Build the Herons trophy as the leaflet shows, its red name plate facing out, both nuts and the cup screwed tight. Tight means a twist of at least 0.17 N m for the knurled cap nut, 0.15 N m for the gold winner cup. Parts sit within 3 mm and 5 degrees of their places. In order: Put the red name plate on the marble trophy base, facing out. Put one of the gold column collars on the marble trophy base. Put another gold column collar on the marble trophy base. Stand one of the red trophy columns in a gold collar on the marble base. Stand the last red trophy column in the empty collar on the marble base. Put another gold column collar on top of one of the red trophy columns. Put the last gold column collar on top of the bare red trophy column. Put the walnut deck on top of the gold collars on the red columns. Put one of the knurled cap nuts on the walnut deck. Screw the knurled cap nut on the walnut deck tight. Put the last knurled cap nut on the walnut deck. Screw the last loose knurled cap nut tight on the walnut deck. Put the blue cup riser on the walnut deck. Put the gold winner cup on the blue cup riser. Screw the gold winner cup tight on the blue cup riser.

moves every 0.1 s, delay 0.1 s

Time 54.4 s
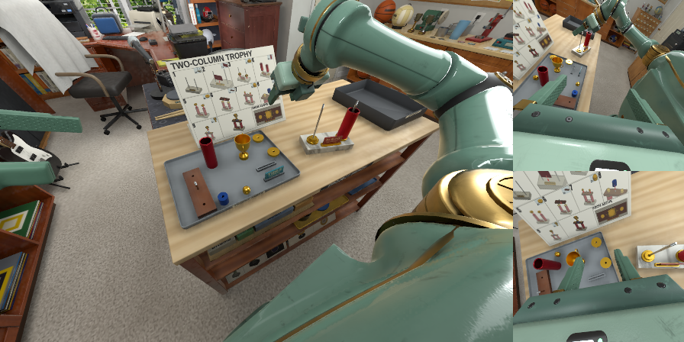C550 R513560362476577559593500537061e595540325 L443535288585536539547484413110e384568220

R449517488501495500500
R449517488501494500500
R450517488500494501500
R450518488500495501500
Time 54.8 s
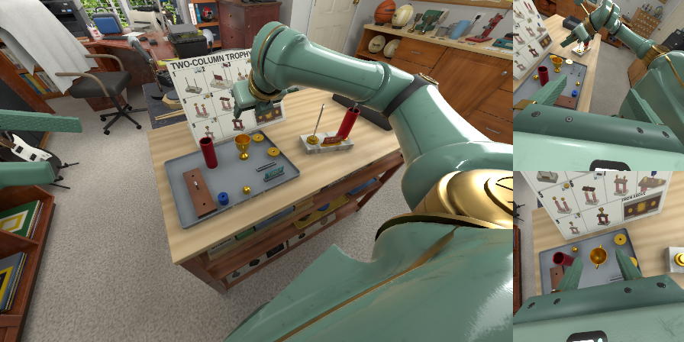C550 R490567357472577558589499545061e575545335 L443535288585536539547484413110e384568220

R450518488500495500500
R452519489500494500500
R460526493500494501500e470516500
R470534498500494501500
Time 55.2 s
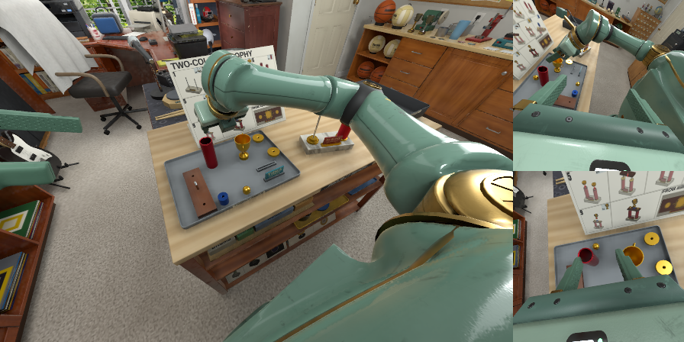C550 R468575352467577555586500552061e555550338 L443535288585536539547484413110e384568220

R483532503
R494524504501497501500
R499513503
hold
